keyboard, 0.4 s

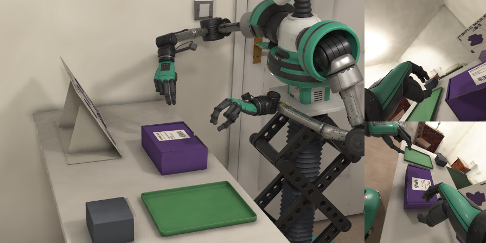R -24 739 2036, 14 99 -4, -15 -2 -99, 41, tips 15 19 124, 24 75 125, 7 76 126, -10 40 66, -21 39 60. L 129 737 1796, -66 62 -43, 52 79 33, 24, tips 15 -27 124, 23 -66 126, 6 -66 125, -10 -40 66, -21 -39 60. Base. Camera 900, 1 38 93, 100 -2 0

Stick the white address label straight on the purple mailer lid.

R> a4 r3 w13 e1 l1 x1
